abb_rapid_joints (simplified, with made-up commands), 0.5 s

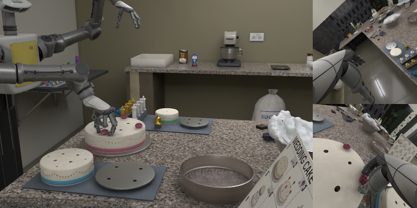R joints 64 70 -63 98 -124 65 -118, 667 -317 96, 0 0 -100, 98 -21 0, 38, tips 14 23 134, 25 78 135, 6 78 135, -11 44 71. L joints 63 87 -12 116 91 -103 45, 532 414 476, 0 0 -100, -100 0 0, 104, tips 9 10 133, 25 -112 135, 6 -113 135, -11 -113 131. Torso joints 732. Base. Camera 1167 -1494 547, -23 94 -26, 97 23 -1
T_ROB_R: MoveAbsJ [63.6,70.5,-63.5,98.4,-123.9,64.6,-118.3], v10, fine, tool0;
T_ROB_R: g_MoveTo 38.3;
T_ROB_R: Set_thumb [14.1,23.3,134.2];
T_ROB_R: Set_index [25.5,77.6,135.3];
T_ROB_R: Set_middle [6.5,77.9,135.1];
T_ROB_R: Set_ring [-10.9,43.6,71.5];
T_ROB_L: MoveAbsJ [63.3,87.2,-12.4,116.1,91.2,-102.7,44.7], v10, fine, tool0;
T_ROB_L: g_MoveTo 103.7;
T_ROB_L: Set_thumb [8.8,9.9,133.1];
T_ROB_L: Set_index [24.9,-112.5,134.8];
T_ROB_L: Set_middle [6.5,-112.6,135.3];
T_ROB_L: Set_ring [-11.4,-113.3,131.3];
Set_torso [731.9];
Set_base [0.0,0.0,0.0];

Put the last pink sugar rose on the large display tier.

T_ROB_R: MoveAbsJ [68.1,71.9,-61.6,100.6,-119.0,68.9,-121.0], v150, fine, tool0;
T_ROB_R: g_MoveTo 38.8;
T_ROB_R: Set_thumb [13.8,23.1,134.5];
T_ROB_R: Set_index [25.5,77.8,135.4];
T_ROB_R: Set_middle [6.5,78.1,135.1];
T_ROB_R: Set_ring [-10.8,43.5,71.8];
Set_base [-0.2,0.0,0.0];
